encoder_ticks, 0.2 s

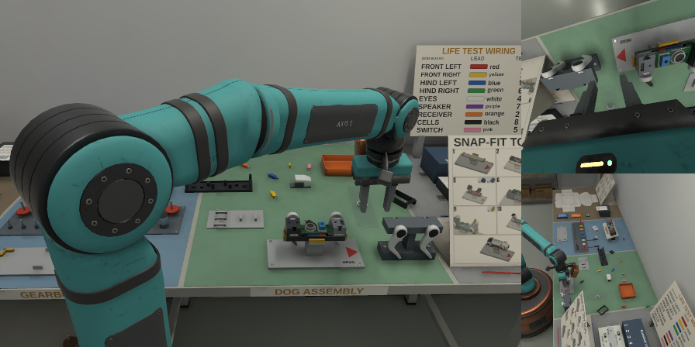R joints 32 -5 107 2 72 -49, 545 -288 143, 10 -2 -99, -29 96 -5, 41. Camera -208 -238 616, 84 24 -48, 27 -96 0
2408,1992,3264,2075,2870,1487,41

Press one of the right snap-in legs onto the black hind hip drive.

2455,2036,3219,2055,2927,1446,41
